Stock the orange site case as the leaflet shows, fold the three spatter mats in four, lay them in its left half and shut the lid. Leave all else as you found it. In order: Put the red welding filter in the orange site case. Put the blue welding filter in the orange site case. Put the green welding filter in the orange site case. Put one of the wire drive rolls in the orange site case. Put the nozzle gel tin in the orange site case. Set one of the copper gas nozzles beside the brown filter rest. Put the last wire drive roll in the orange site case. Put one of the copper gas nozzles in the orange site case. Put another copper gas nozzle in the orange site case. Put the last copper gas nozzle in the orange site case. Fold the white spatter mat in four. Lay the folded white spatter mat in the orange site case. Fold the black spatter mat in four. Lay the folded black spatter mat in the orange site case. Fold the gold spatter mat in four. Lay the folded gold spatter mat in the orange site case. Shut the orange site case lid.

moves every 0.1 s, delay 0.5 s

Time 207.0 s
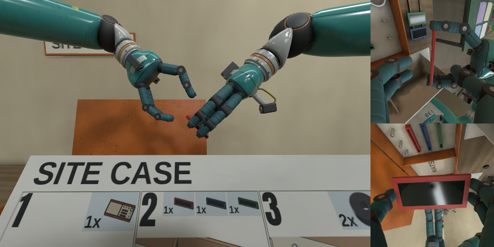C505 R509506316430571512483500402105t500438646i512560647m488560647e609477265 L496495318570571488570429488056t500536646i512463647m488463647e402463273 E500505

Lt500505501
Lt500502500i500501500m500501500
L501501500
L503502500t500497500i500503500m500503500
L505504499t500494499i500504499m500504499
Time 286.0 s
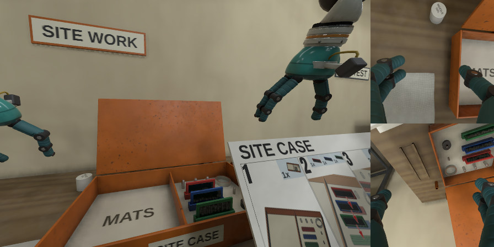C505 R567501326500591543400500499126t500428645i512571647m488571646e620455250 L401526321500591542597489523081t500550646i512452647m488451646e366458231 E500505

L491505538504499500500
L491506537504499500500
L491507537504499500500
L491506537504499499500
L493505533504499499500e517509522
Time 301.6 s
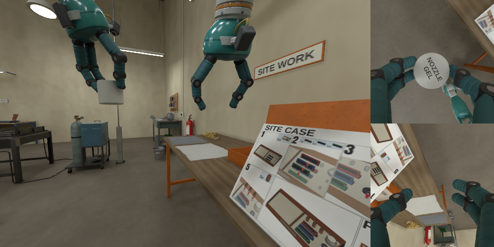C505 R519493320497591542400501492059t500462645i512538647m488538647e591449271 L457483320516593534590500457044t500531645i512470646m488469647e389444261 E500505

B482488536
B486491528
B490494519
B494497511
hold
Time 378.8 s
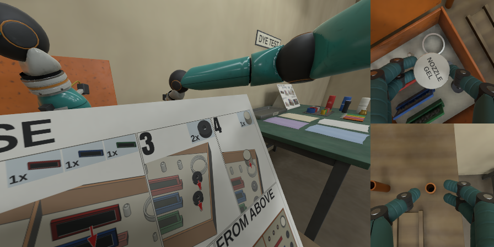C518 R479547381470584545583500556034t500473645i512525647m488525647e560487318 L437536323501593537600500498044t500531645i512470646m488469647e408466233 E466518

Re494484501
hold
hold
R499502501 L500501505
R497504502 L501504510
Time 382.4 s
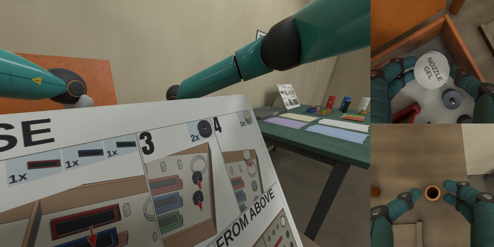C518 R476559382470584546583500555033t500474645i512524647m488525647e551481319 L438555337501593538600500498044t500531645i512470646m488469647e424482243 E466518

R500500500 L500500500
hold
L500500500
hold
hold
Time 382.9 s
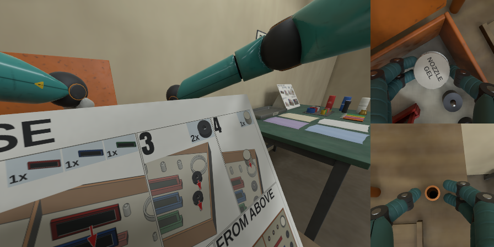C518 R476559382470584546583500555033t500474645i512524647m488525647e551481319 L439557337501592538600500498044t500531645i512470646m488469647e425483243 E466518

hold
R500500500t500501500m500499500
R500501500t500501500i500499500 L500499500t500486497i500511498m500512497
Rt500504499i500497499m500497499 Lt500488498i500509499m500510498
R500502499t500501500i500499500m500499500 Lt500492498i500506499m500507498
L500499500t500497500i500502500m500502500
Lt500501500i500499500m500499500
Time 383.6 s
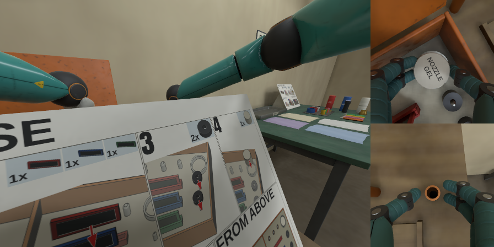C518 R476559382470584546583500555033t500474645i512524647m488525647e551481319 L439556337501593538600500498044t500531645i512470646m488469647e425483243 E466518

Lt500502500i500498500m500498500
R501501500 L500499500i500498500m500498500
hold
R500500500 Lt500501500
hold
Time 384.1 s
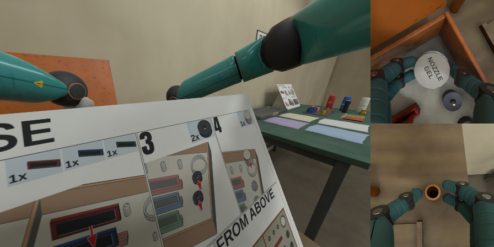C518 R476559382470584546583500555030t500476645i512523647m488524647e551481319 L439556337501593538600500498047t500533646i512469647m488468647e424483243 E466518

hold
Li500499500
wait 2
Rt500504500i500495500m500495500
Li500499500
Rt500504500i500495500m500495500
Rt500504500i500495500m500495500
Rt500504500i500495500m500495500
Rt500504500i500495500m500495500
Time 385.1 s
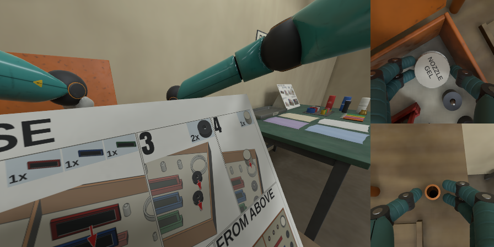C518 R476559382470584546583500555030t500476645i512523647m488524647e551481319 L439556337501593538600500498051t500535646i512467647m488467647e424482243 E466518

Rt500504500i500495500m500495500
Rt500501500i500499500m500499500
Rt500504498i500497498m500497498
Rt500507497i500495497m500495497
Ri500495498m500495498
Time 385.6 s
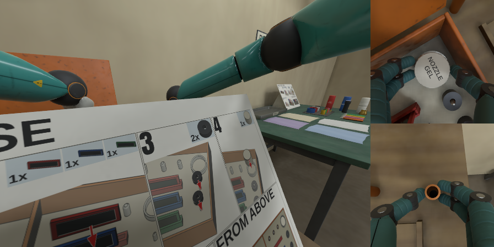C518 R476559382470584546583500555016t500482645i512515647m488516647e551481319 L439556337501593538600500498051t500535646i512466647m488467647e424482243 E466518

Rm500495499
hold
hold
R500492500 L500491500
R500482500 L500480500m500499500
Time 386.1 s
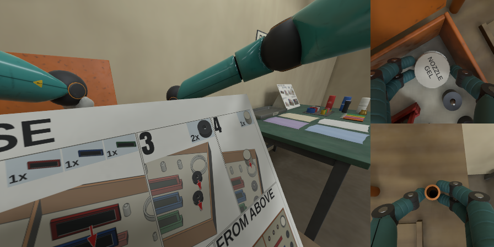C518 R476559382470584546583500555014t500483645i512514646m488515646e551481319 L439556337501593538600500498051t500535646i512466647m488467647e424482243 E466518

R500470500 L499468499
R500465499 L498464496
R499464498 L493466490499499500500
R497467495500499500500e504479501 L487473482499498500500
R493474488500498500500 L481481474500497500500
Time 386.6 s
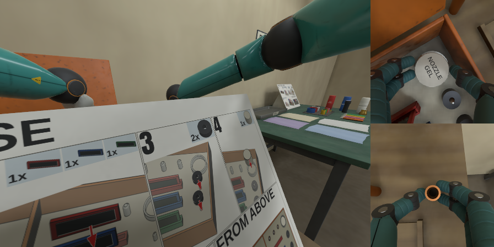C518 R476557382470584546583500555013t500483645i512514646m488515647e552480319 L439553337501593538600500498051t500535646i512466647m488467647e424482243 E466518

R488481480500497500500 L478486469500497500500
R485488473500496500500 L476488466499497499500
R482492469499496500500 L476488466499496499500
R481494468499496500500 L476488466500496500500
R481495467500495499500e492493499 L476489466500497500500
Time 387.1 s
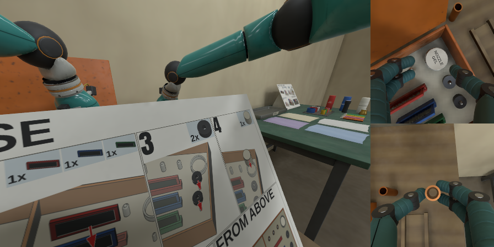C518 R475539380469583546583500556013t500484645i512514646m488515647e555471320 L434537331499593538600500501052t500535646i512466647m488466647e416470239 E466518

R481495468500495499500e490493499 L476488466499497500500
R479496469500496500500e487496498 L476488465499496500500
R476499472500496500500e483500498 L476488466499496500500
R473500474500496500500e479501497 L475489466499496500500
R471504476499497500500e475504496 L475491467500495500500
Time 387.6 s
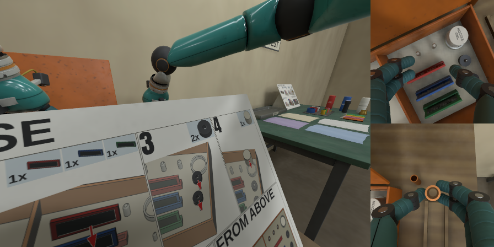C518 R465534365466584543578500562013t500484645i512514646m488515647e555466320 L421530313497592538600500507052t500535646i512466647m488466647e399463223 E466518

R469503478500497500500e473504495 L474490468500494500500
R469505478500497500500e472505493 L473491468500492500500
R470506478500497500500e472506492 L471493469500491500500
R469503479e472504491 L470493469501490500500
R469505478500498500500e471506490 L471495469501489500500
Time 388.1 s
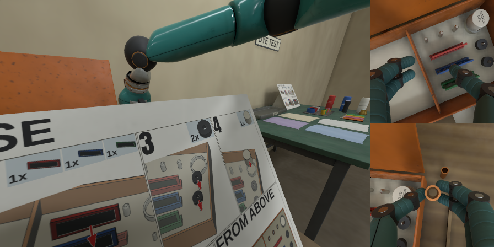C518 R452533349463584540573500568013t500484645i512514646m488515647e546465319 L408524294494593537599500515052t500535646i512466647m488466647e389457204 E466518

R469505478500497500500e472506488 L471495469501489501500
R469503478501497501500e473505486 L470493470501490501500
R470506478500497501500m500494498e472507485 L470494469501490500500
R471509479500498500500 L471495470500489500500
R474509483500498500500 L474494474500490501500
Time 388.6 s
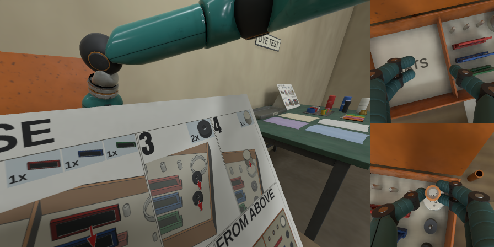C518 R435536338461584538570500571013t500484645i512514646m488515647e531467315 L392519277488592537595500531052t500535646i512466647m488466647e384453185 E466518

R479510487 L479495478501492501500
R486510491 L484496483501495500500
R490508494 L488497488500496500500
R495505497 L493499494
hold
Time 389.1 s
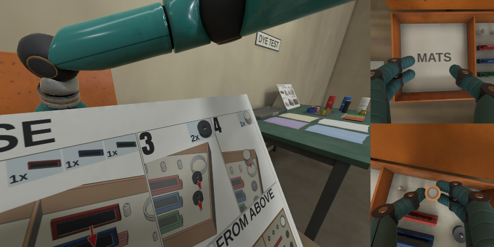C518 R419539326460584537567500574013t500483645i512514646m488515647e516471307 L376516261480591536587500549052t500535646i512466647m488466647e384451167 E466518

hold
hold
hold
R500501500500500499500
R500503500499500498500
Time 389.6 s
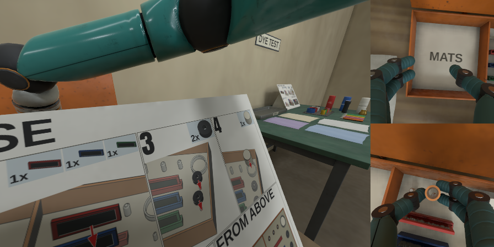C518 R413543322459584536566500575013t500483645i512514646m488515647e509476302 L369515254477591535583500556052t500535646i512466647m488466647e385450159 E466518

R499506500498500497500
R499507499498500497500
R500507499498500497500
R500505500499500497500
R500504500499500498500
R500503499499500498500
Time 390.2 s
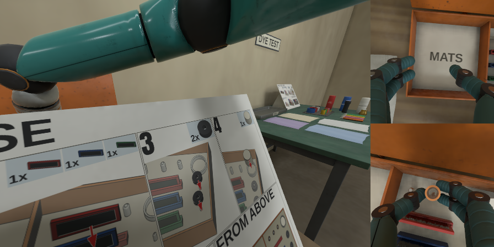C518 R413544323460584536566499575013t500483645i512514646m488515647e508476301 L369515254477591535583500556052t500535646i512466647m488466647e385450159 E466518

R500502500
hold
hold
hold
hold
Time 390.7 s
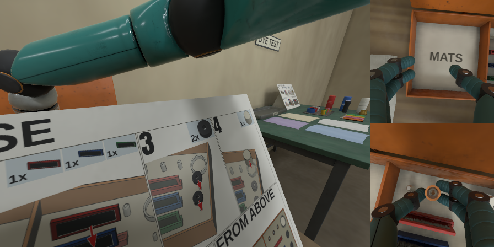C518 R413547322465588533566498575013t500483645i512514646m488515647e505478299 L369515254477591535583500556052t500535646i512466647m488466647e385450159 E466518

hold
R500501500
R500502500
R500504500
R500505499
R500505499
R500505500
R500505501
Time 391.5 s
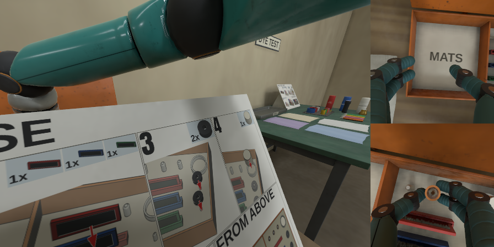C518 R413548322466588533566498575013t500483645i512514646m488515647e505479298 L369515254477591535583500556052t500535646i512466647m488466647e385450159 E466518

R500505500
R500505500
R501505500
R501505500
R500505500
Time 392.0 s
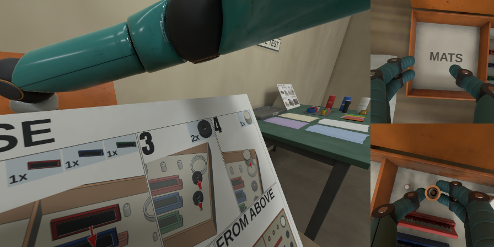C518 R413551322466588533566498575013t500483645i512514646m488515647e504480297 L369515254477591535583500556052t500535646i512466647m488466647e385450159 E466518

R499505500
R500505500
R500505500e499500499
R500505500e498500499
R500504500e499501499
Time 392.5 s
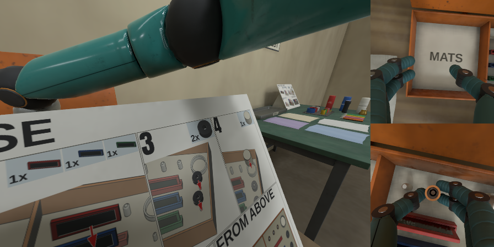C518 R413553322466588533566498575013t500483645i512514646m488515647e504482297 L369515254477591535583500556052t500535646i512466647m488466647e385450159 E466518

R500504500
R500503500
hold
hold
R500502500 L500500500
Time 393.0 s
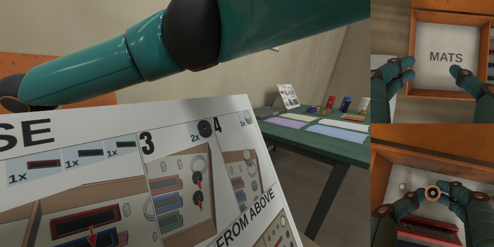C518 R413556322466588533566498575013t500483645i512514646m488515647e504483296 L369515254477591535583500556052t500535646i512466647m488466647e385450159 E466518

hold
hold
R500502500
R500503500
hold
R500500500
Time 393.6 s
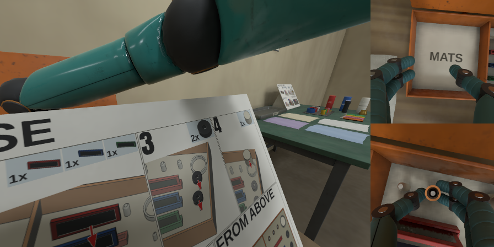C518 R413558322466588533566498575013t500484645i512514646m488514647e503484296 L369515254477591535583500556052t500535646i512466647m488466647e385450159 E466518

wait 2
R500500500
L500500500
hold
Rt500503499i500498500m500497499
Rt500501500i500499500m500499500
Rt500498500i500501500m500502500
Rt500497500i500503500m500503500
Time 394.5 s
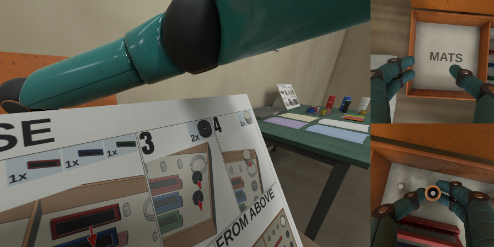C518 R413557322466588533566498575013t500484645i512514646m488514647e503484296 L369515254477591535583500556052t500535646i512466647m488466647e385450159 E466518

Rt500496500i500504500m500504500
Rt500494500i500507500m500507500
Rt500496500m500505500
hold
hold
hold
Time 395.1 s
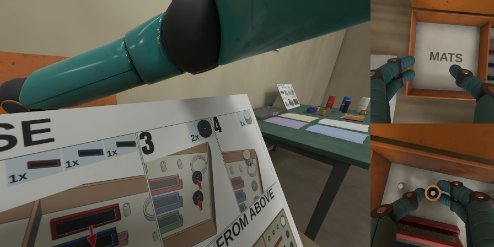C518 R413558322466588533566498575018t500481645i512516647m488517647e503484296 L369515254477591535583500556052t500535646i512466647m488466647e385450159 E466518

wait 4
R501501500
hold
hold
hold
R500495500
R500490500
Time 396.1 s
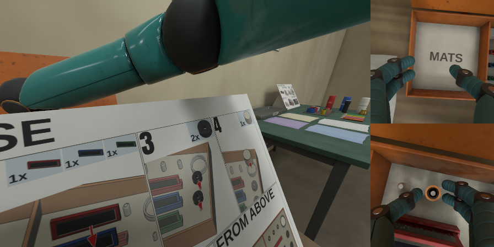C518 R413558322466588533566498575028t500477645i512522647m488522647e503484296 L369515254477591535583500556052t500535646i512466647m488466647e385450159 E466518

R500483499
R500480499
R501478499
R502478498
R502478497
R502478497
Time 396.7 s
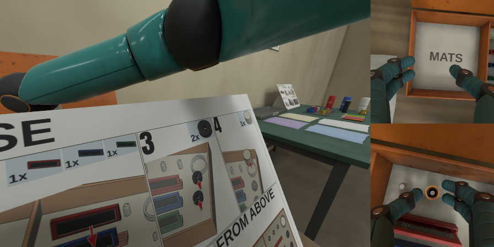C518 R413555322466588533566498575028t500477645i512522647m488522647e504483297 L369515254477591535583500556052t500535646i512466647m488466647e385450159 E466518

R502480497e503485503
R502484498
R501488498
R501492499
R500495500
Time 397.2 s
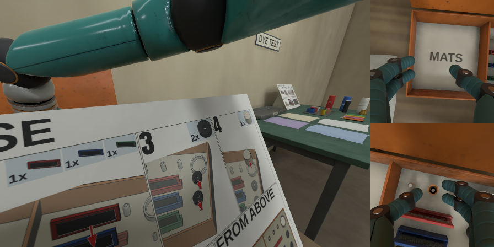C518 R414544321466588533566498575028t500477645i512522647m488522647e506476300 L369515254477591535583500556052t500535646i512466647m488466647e385450159 E466518

R500498500
hold
hold
R507499505500499500500
R514498511500498501500t500499501i500501500m500501500
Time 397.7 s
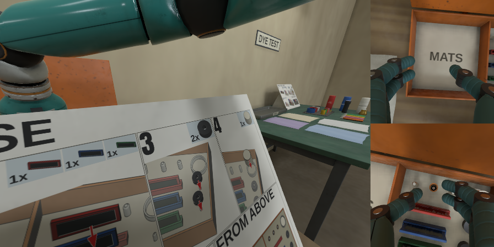C518 R414535320466588533566498575028t500477645i512522647m488522647e507471301 L369515254477591535583500556052t500535646i512466647m488466647e385450159 E466518

R523497518500496502500
R528496522500495502500t500499500e533494522
R531496523500495501500i500501500e535493521
R531495523500495501500t500499500i500501500m500501500e536495519
R531496524500495501500t500499500e537497516
R531495524500495502500e536497513
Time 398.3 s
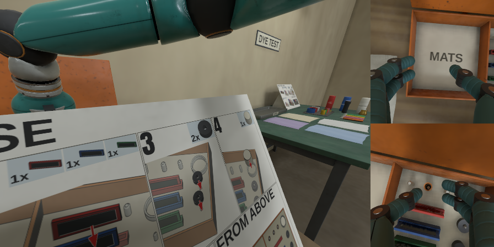C518 R418535323464588532564498577029t500476646i512522647m488523647e511470304 L369515254477591535583500556052t500535646i512466647m488466647e385450159 E466518

R530496525500495502500e535498511
R528498527500494502500i500501500
R525499529500494501500
R523498531501494502500
R521500532501494502500
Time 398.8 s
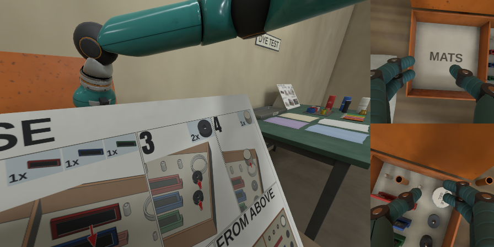C518 R435532336459586529557499582031t500475646i512524647m488524647e530467314 L369515254477591535583500556052t500535646i512466647m488466647e385450159 E466518

R519503533501494501500
R512507531501495501500
R505513528500496501500e496511500
R497517523
R493518518501499500500
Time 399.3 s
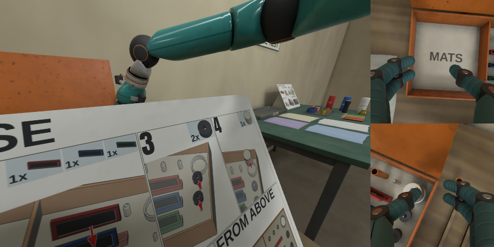C518 R449531351453585525547500588032t500475646i512525647m488524647e547468319 L369515254477591535583500556052t500535646i512466647m488466647e385450159 E466518

R492514513
R495510509
R497506504
R499502501
hold
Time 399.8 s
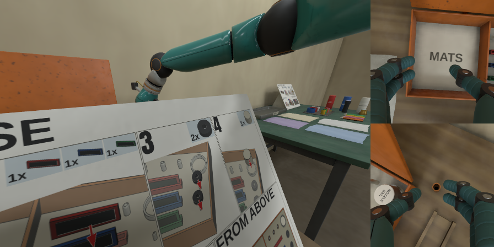C518 R453537366450584521541501591032t500475646i512525647m488524647e548474319 L369515254477591535583500556052t500535646i512466647m488466647e384450159 E466518

hold
R499504500
R499509500
R498514499
R498517499
R498519499
